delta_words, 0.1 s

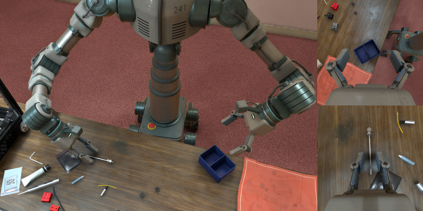R -241 773 430, 62 77 -18, -30 1 -96, 29. L 201 631 404, -62 78 -4, -5 1 100, 96. Base. Camera 793, 0 76 64, 100 1 0

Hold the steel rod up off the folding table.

R down 1 tipaway 0 L right 0
